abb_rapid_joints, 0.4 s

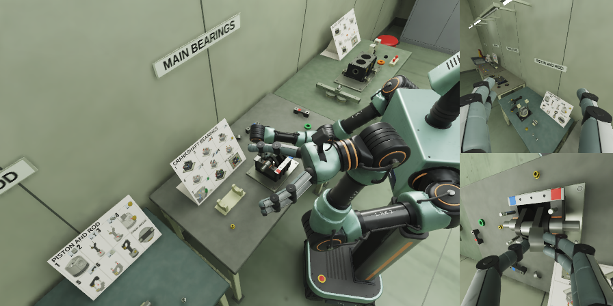R joints 36 -5 63 -25 -112 -58, 543 -267 211, -23 -34 -91, 53 75 -41, 20, tips 0 -19 145, 12 18 146, -12 18 146. L joints 77 16 119 1 -115 91, 550 358 879, 95 25 -16, 25 -97 -5, 126, tips 0 75 145, 12 -74 147, -12 -74 147. Torso joints 919. Base. Camera 536 666 1315, 15 -63 -77, -99 -15 -7
T_ROB_R: MoveAbsJ [35.7,-5.1,62.9,-24.7,-112.4,-58.1], vmax, fine, tool0;
T_ROB_R: g_MoveTo 19.9;
T_ROB_R: Set_thumb [0.0,-18.7,145.4];
T_ROB_R: Set_index [11.5,18.3,146.3];
T_ROB_R: Set_middle [-11.5,18.2,146.5];
T_ROB_L: MoveAbsJ [77.0,15.8,118.6,1.1,-115.3,90.6], vmax, fine, tool0;
T_ROB_L: g_MoveTo 126.1;
T_ROB_L: Set_thumb [0.0,75.1,145.4];
T_ROB_L: Set_index [11.5,-74.1,146.5];
T_ROB_L: Set_middle [-11.5,-74.1,146.5];
Set_torso [919.1];
Set_base [0.0,0.0,0.0];

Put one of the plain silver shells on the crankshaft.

T_ROB_R: MoveAbsJ [36.2,-5.0,61.9,-24.5,-112.0,-57.9], vmax, fine, tool0;
T_ROB_R: g_MoveTo 4.9;
T_ROB_R: Set_thumb [0.0,-11.2,143.0];
T_ROB_R: Set_index [11.5,11.7,144.3];
T_ROB_R: Set_middle [-11.5,11.6,144.5];
T_ROB_L: MoveAbsJ [76.7,15.5,118.1,0.8,-114.8,90.4], vmax, fine, tool0;
Set_base [-8.3,3.1,2.7];
